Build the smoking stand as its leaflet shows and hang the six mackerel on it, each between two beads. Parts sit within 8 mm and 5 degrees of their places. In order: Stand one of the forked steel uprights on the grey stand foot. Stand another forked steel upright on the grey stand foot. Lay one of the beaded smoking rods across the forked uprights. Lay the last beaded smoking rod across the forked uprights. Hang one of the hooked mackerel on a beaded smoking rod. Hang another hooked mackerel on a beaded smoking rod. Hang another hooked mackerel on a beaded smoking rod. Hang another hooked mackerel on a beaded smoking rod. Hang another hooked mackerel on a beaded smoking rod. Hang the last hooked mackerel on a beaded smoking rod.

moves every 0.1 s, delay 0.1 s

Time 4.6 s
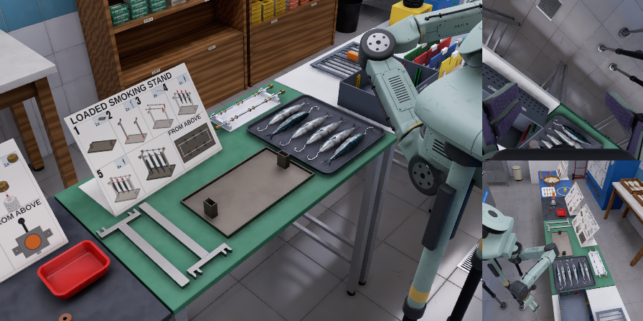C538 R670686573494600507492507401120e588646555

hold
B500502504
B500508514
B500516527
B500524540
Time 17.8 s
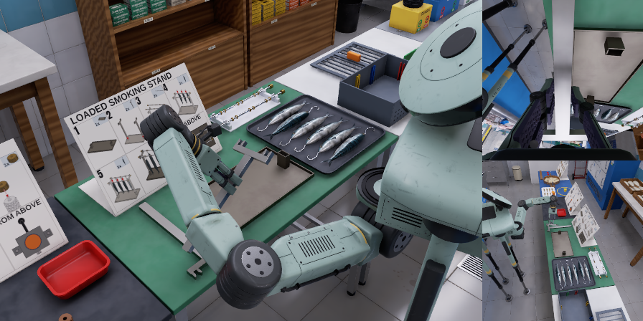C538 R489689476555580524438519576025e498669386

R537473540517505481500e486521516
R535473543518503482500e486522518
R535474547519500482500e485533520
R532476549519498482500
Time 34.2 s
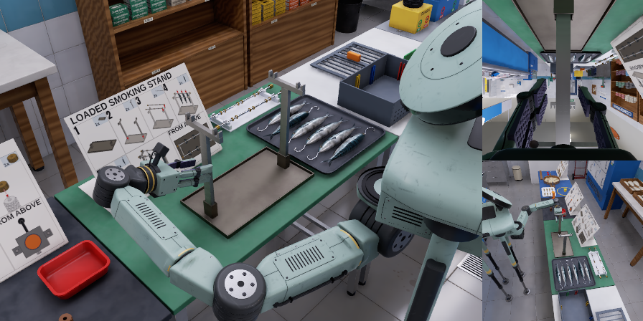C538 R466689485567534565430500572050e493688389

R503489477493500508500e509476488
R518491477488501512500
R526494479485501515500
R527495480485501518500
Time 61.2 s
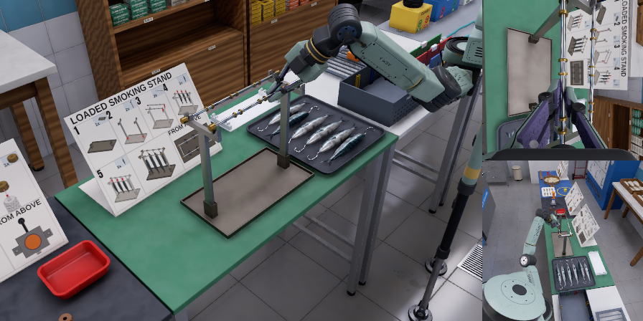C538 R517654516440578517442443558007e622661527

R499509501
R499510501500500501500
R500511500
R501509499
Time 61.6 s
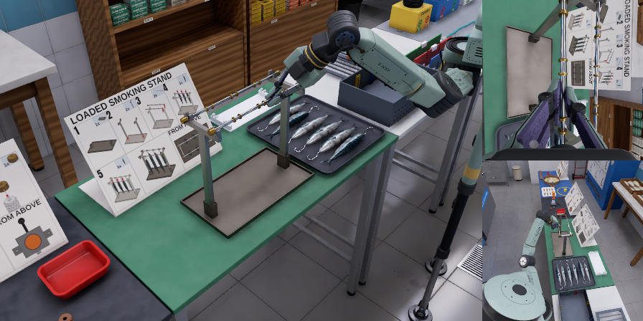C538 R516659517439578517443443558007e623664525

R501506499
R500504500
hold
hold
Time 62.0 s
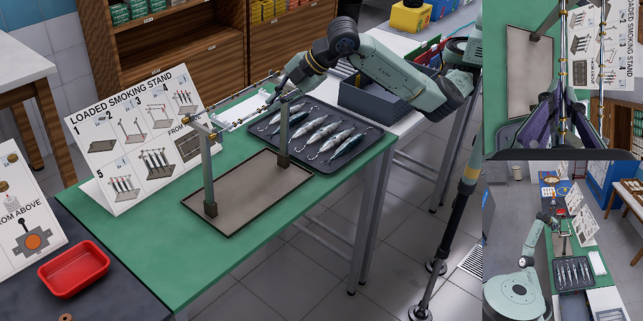C538 R516661517439578517443442558007e625666524

R500500500500499500523
hold
hold
hold
hold
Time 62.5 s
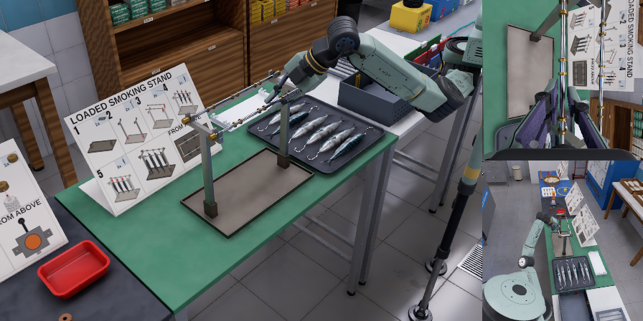C538 R516661517439578517442442558018e625666524

hold
R500499500
R503493499
R507485499
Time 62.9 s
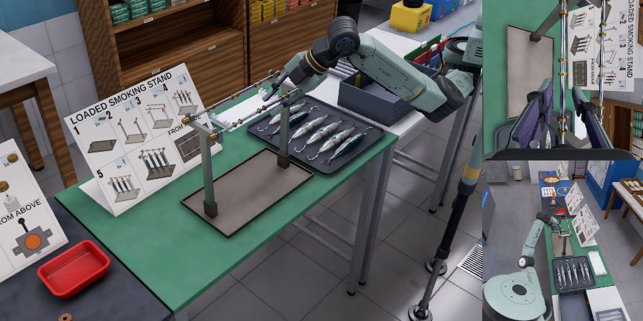C538 R516661517439578517442442558030e625666524

R512476501499500499500
R515470505499501498516
R517470521498501496500e499482508
R518477537497500493500
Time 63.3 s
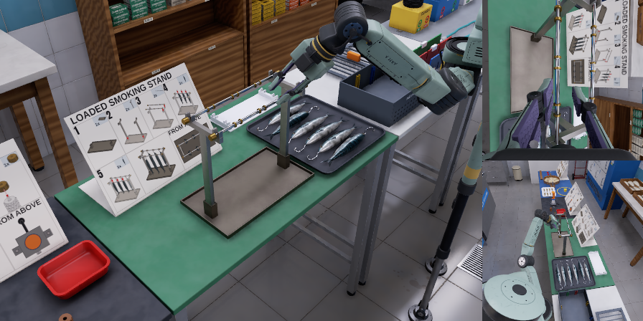C538 R520653517440578516442443558030e626660526

R519485550496500491500
R520493556495501490500
R520504558495501489500
R518516556495501488500
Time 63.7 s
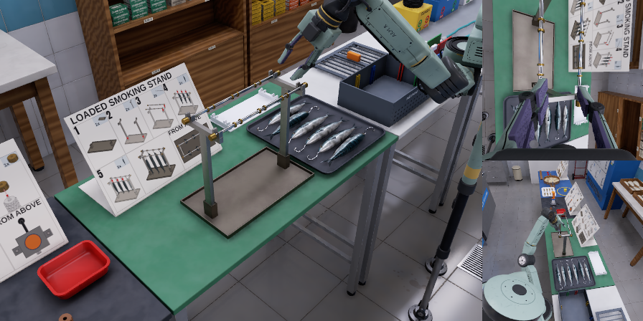C538 R529644537450586512436454562046e626654528

R516528552496501488500
R515538550496501488500
R513544544496501489500e497502501
R512549541496501488500e495503502
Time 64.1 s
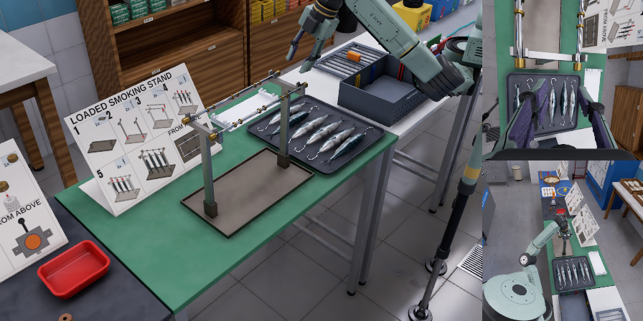C538 R537655559465593505430470565046e623655530

R511551535497501489500e490509502
R510554535497502489500
R509553532496501489500e489505506
R509553532496501488500e487500510
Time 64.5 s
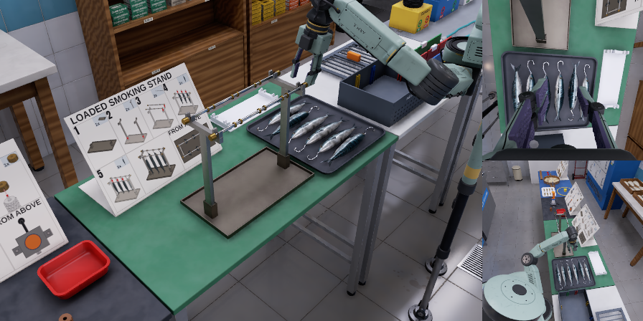C538 R541674574478598500428484567046e620658530

R510553531495502487500
R511555532495503486500
R512553531494503486500
R512550529493503486500e476503524
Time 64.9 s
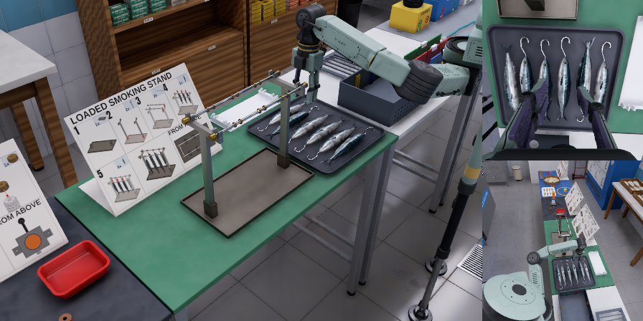C538 R546700590499600492429505570046e612660536

R509540518495502490500e485498518
R506530508498501495500
R503516502500500498500
R501506500
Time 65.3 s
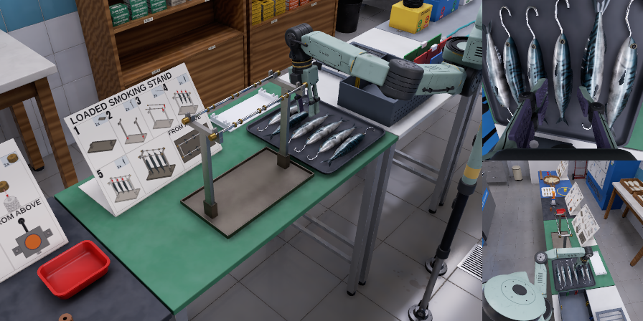C538 R550719598514598484433521571046e604663543

hold
hold
hold
hold
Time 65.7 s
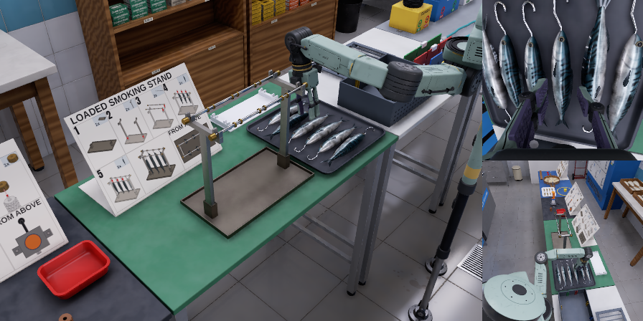C538 R550720598515598484433521571046e604663543

R502503497
R504508494
R504512493500499500500
R504514495
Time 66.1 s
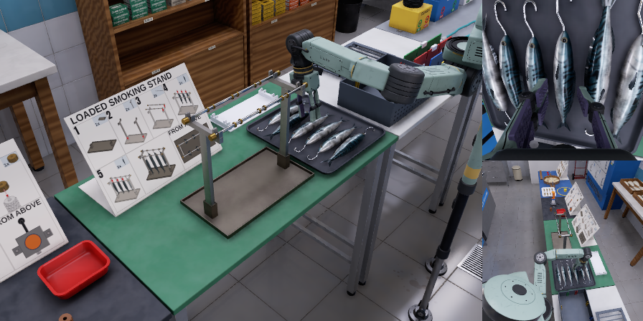C538 R551722597514598484433521571046e605664542

R505512495
R505508495
R501507499
R497509503
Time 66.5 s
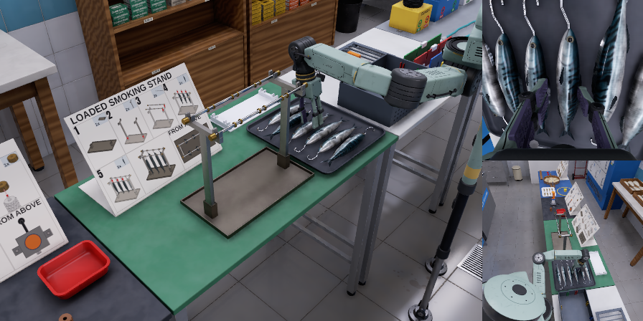C538 R553726595515598485432521570046e606666539

R496508504
R497506503
hold
hold
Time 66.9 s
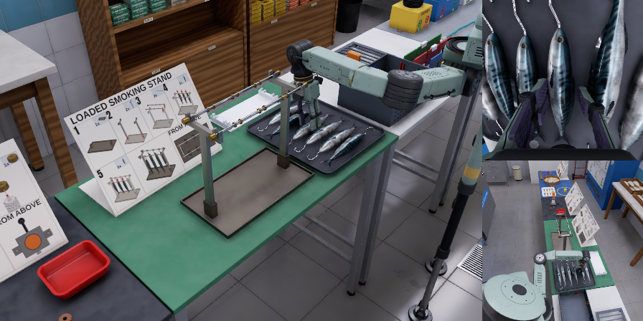C538 R551730596515598484432521570046e605668540

R500500500500500500488
hold
hold
hold
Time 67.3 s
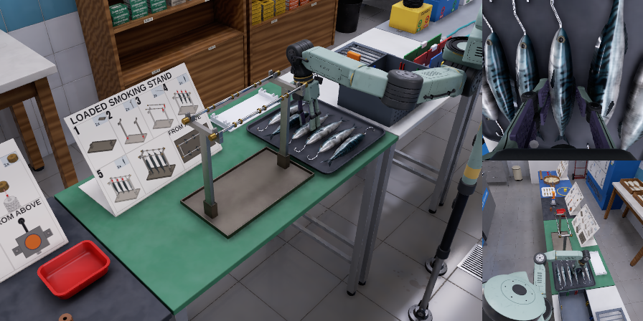C538 R551730596515598484432521570041e605668540

hold
hold
R500494500
R499487500
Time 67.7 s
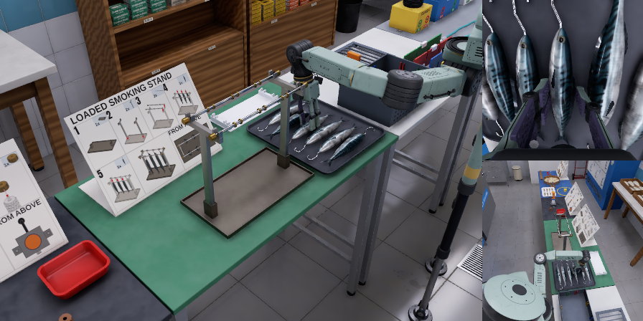C538 R551730596515598484432522570039e605668540

R496478497500500503500
R490470492499500506500
R478467483497499512500
R467467475495498518500
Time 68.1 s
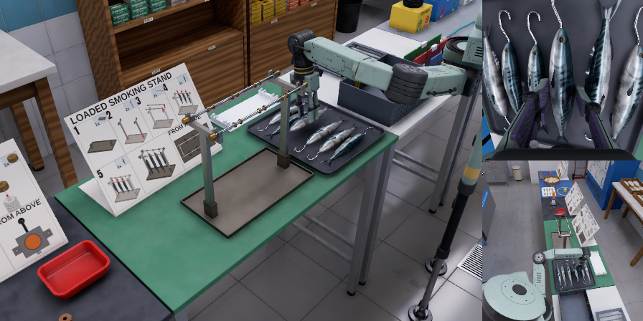C538 R548719594508598484431517570039e606664540

R460469470492497521500
R456471469490497522500
R453473469488496520500e501489505
R451476468486495519500e492500508
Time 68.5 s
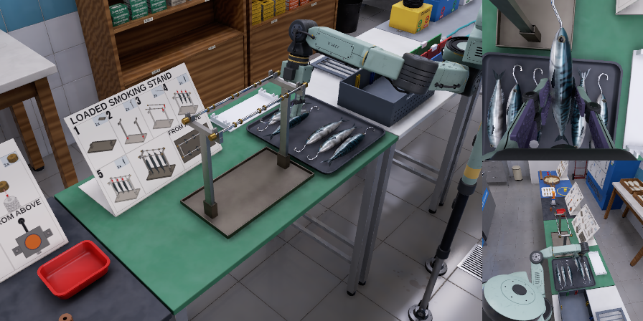C538 R533708583483595474425505566039e611655539

R451480470484494518500e488501513
R450482470483494517500e485500517
R449484470481494516500e481508518
R449488470480494516500e479512520
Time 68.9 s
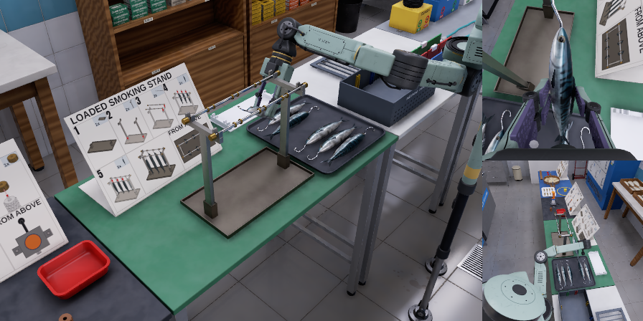C538 R509697567463577449419499558039e606655545

R451492471480495516500
R452494470481495516500
R453497469481496516500
R456501469482496517500
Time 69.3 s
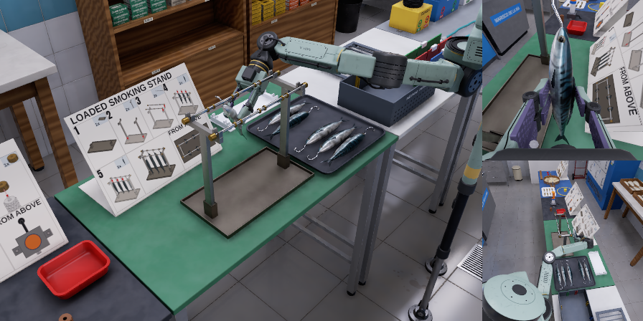C538 R490694555455554429414497552039e597660555

R460505468484497519500
R464509467486497520500
R470512469489498519500
R478514474492499517500e488527517
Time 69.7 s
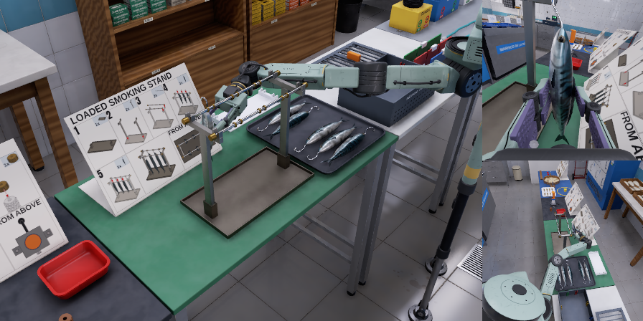C538 R471696539450519415413484547039e588671565

R488509484496500511500
hold
R500500501500500501500
hold
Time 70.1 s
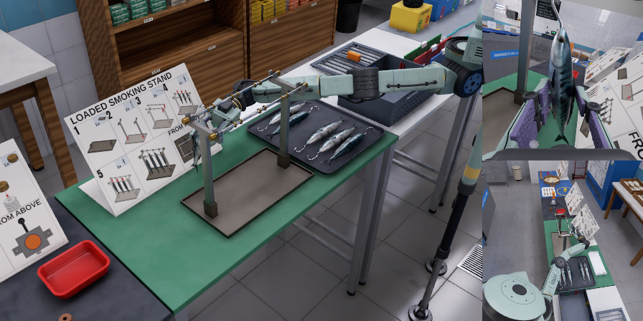C538 R467699533449508414416475548039e586678569

hold
R504502494
R510502487501499501500
R515503479501498502500
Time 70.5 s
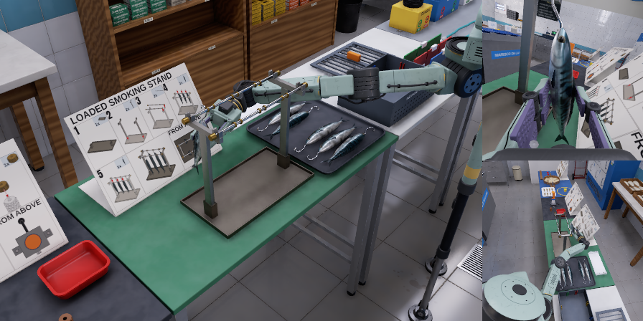C538 R468700532449508414416474547039e586678568

R518502476501498502500
R516495479501498501500
R512485484500499500500
R508479490498500499500
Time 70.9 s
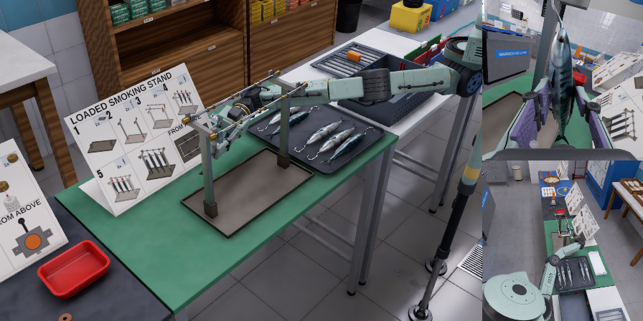C538 R475699523451508413415472545039e590675559

R506478493496500498500
R500485498494502496500
R495493501491504495500
R497502499491504495500
